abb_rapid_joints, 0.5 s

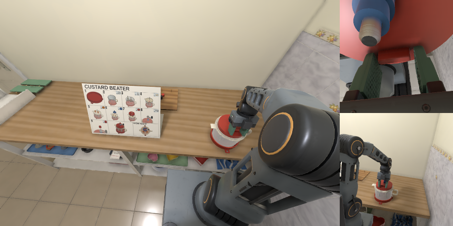R joints 21 1 121 -6 72 161, 334 -124 148, -27 0 -96, 0 -100 0, 45. Torso joints 463. Base. Camera 17 173 627, 65 5 -76, 8 -100 0
MoveAbsJ [21.0,1.2,121.2,-5.5,72.3,161.3], vmax, fine, tool0;
g_MoveTo 45.0;
Set_torso [462.6];
Set_base [0.0,0.0,0.0];

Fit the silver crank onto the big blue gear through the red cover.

MoveAbsJ [20.4,-0.7,116.7,-4.9,77.5,160.6], vmax, fine, tool0;
g_MoveTo 43.9;
